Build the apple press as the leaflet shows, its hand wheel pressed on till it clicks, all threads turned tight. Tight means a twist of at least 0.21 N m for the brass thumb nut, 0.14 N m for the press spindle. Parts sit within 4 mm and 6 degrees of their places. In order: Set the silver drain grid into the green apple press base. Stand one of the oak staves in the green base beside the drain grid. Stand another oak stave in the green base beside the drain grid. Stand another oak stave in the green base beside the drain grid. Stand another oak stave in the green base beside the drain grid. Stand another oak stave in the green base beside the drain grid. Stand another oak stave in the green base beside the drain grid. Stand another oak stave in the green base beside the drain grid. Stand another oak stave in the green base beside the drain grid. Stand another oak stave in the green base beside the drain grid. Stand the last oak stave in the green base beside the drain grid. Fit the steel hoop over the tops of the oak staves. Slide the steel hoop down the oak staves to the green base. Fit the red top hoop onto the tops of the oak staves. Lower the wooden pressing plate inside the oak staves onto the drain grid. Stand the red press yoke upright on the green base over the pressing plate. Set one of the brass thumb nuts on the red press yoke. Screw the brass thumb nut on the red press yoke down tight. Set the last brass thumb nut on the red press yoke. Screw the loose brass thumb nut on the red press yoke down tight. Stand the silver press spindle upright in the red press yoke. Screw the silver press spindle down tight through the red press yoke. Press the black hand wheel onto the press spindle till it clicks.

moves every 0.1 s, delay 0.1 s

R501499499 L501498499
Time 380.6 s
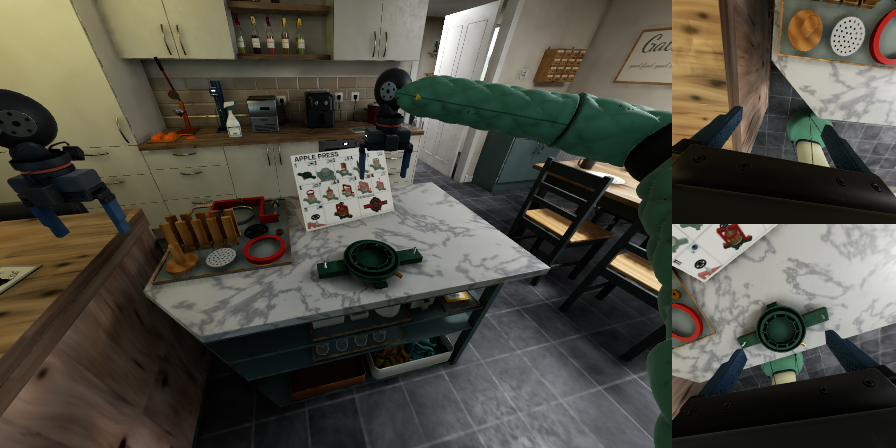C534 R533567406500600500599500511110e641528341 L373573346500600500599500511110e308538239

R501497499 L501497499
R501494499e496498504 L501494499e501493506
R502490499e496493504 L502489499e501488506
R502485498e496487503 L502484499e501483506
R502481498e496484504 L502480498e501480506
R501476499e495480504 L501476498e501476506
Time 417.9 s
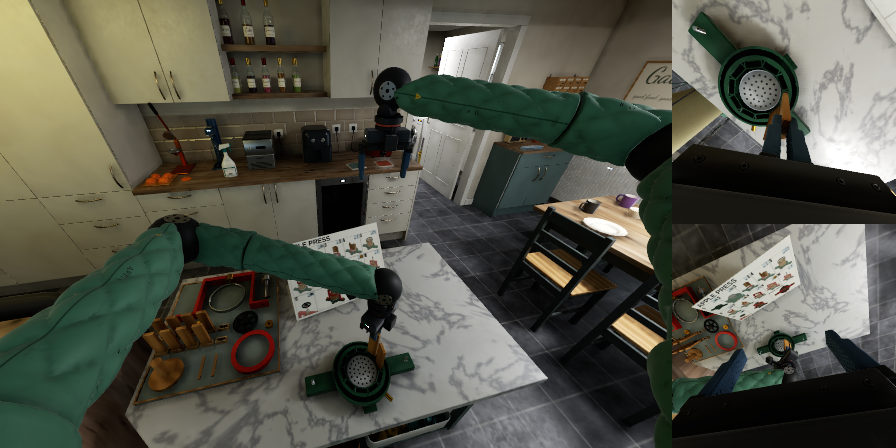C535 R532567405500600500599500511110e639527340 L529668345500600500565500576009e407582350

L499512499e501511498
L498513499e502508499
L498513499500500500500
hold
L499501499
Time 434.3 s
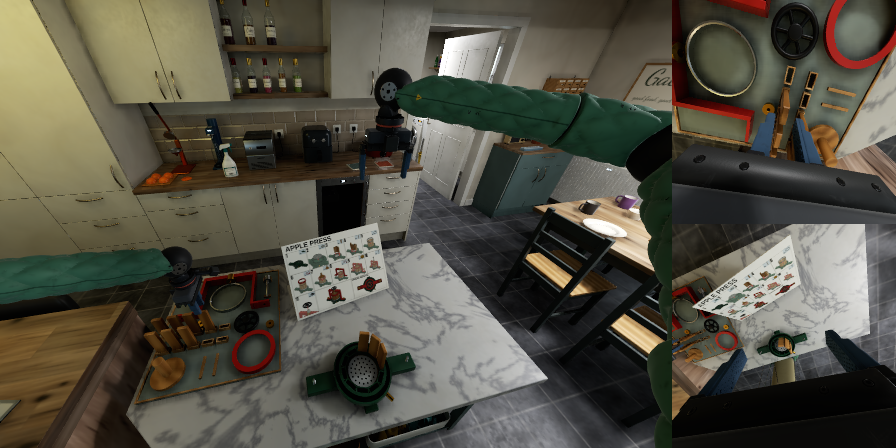C534 R533567405500600500599500511110e641528340 L384672370500600500523500403026e318558278

L501507499
L501516499500501500500
L502520499
L502518499
L502511499
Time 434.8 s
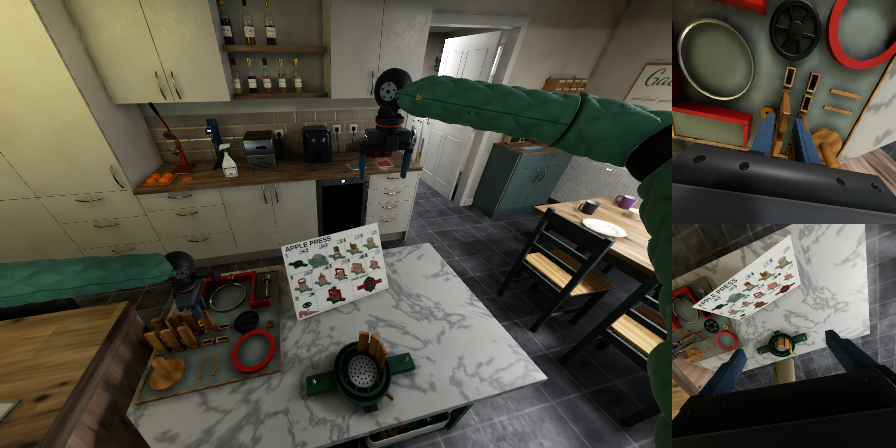C534 R533567405500600500599500511110e641528340 L384677370500600500522500402026e319560279

hold
hold
L501498498
L501498498500500500474
hold
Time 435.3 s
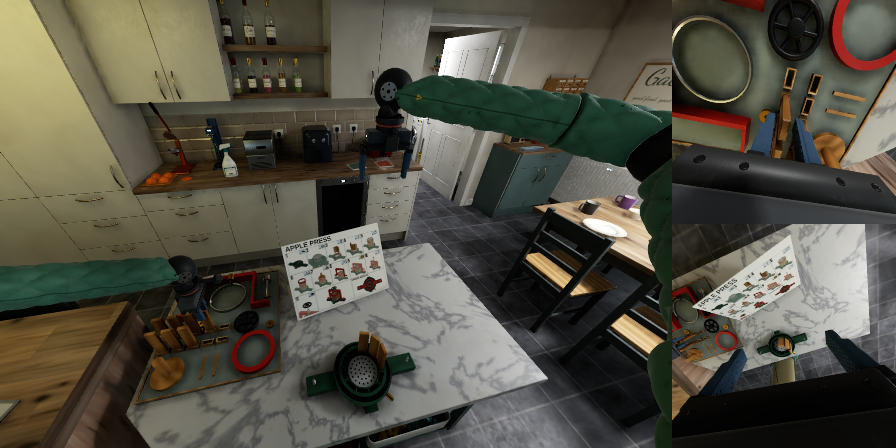C534 R533567405500600500599500511110e641528340 L384680370500600500522500402026e319562280

hold
hold
L501496499
Re494502505 L502485499e503494506
L506472498
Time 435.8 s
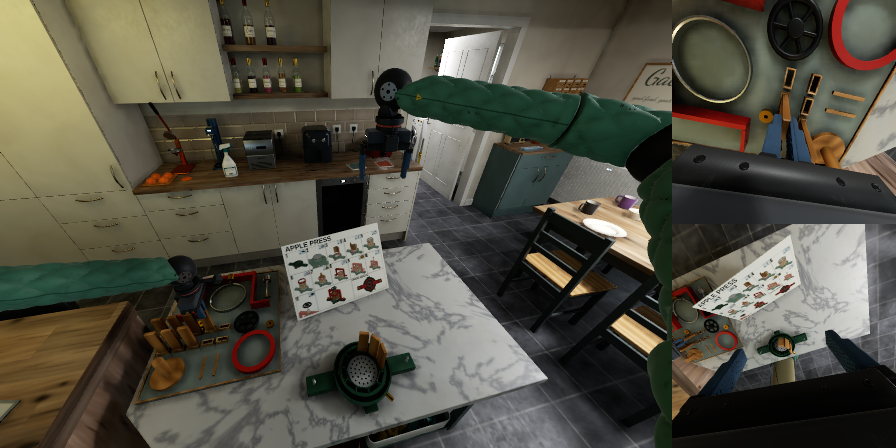C534 R533567405500600500599500511110e641528340 L384680370500600500522500402009e319562280

L521468496500499500500
L539473492499497500500
L551483490499496500500e514497529
L556492489500496500500e519499534
L557497489500496500500e520502536
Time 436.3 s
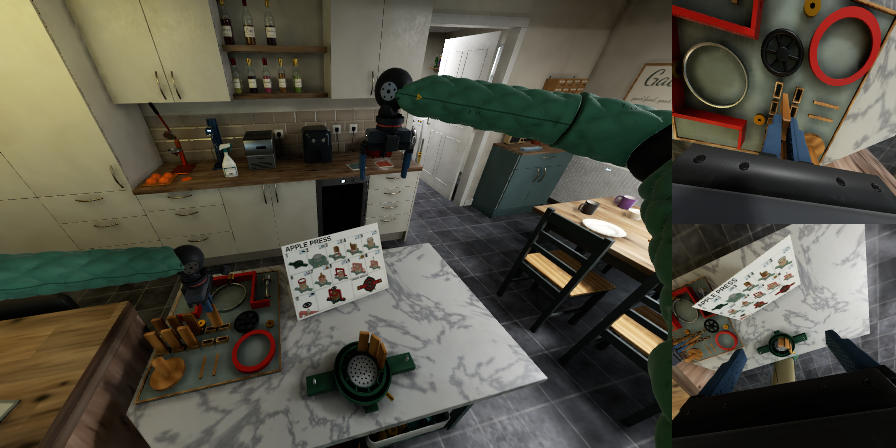C534 R533567405500600500599500511110e642528340 L398668368500600500525500403009e321557284

L557497488500496500500e522504537
L557496488500496500500e525503539
L557497488500496500500e527504539
L556497488500496500500e529506539
L556497488500496500500e531507539
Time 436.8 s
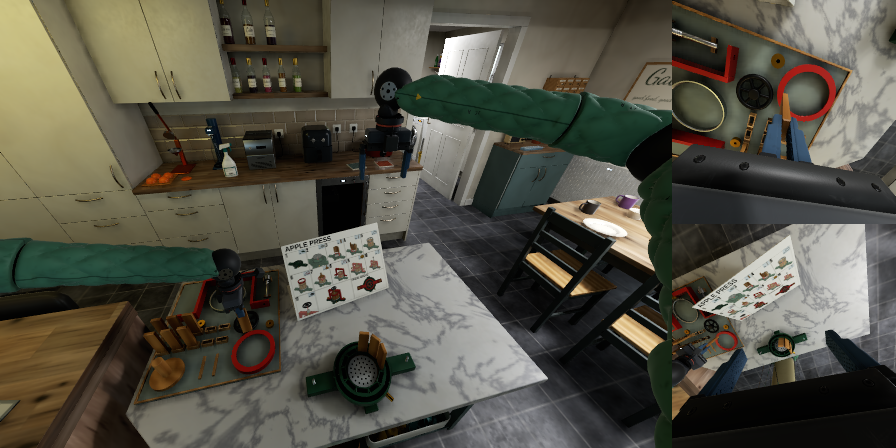C535 R533567405500600500599500511110e641528340 L426667362500600500532500405009e330557299

L557497488500496500500e533508539
L556497488500496500500e534507538
L556497488500496500500e538510538
L555497488500496500500e538509536
L555497488500496499500e541508535
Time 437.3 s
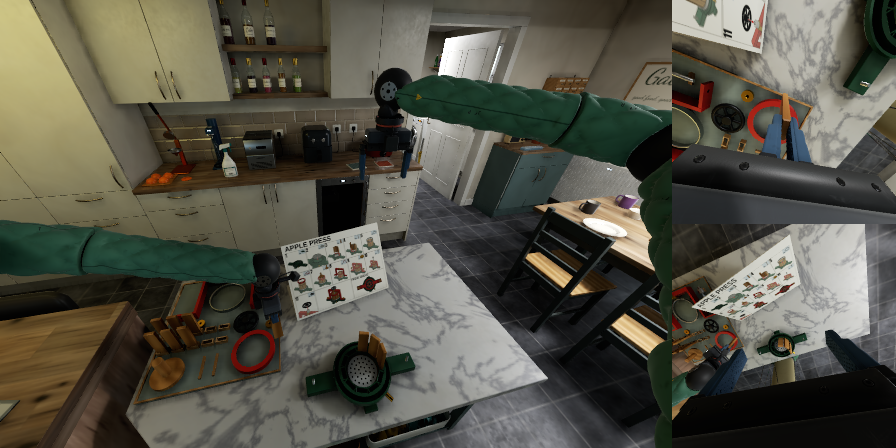C535 R533567405500600500599500511110e641528340 L454666357499600500539500408009e346560318

L556497488500496499500
L555496488500496500500
L555497488500496500500
L556497488500496500500e550511530
L555498488500496499500e549509527
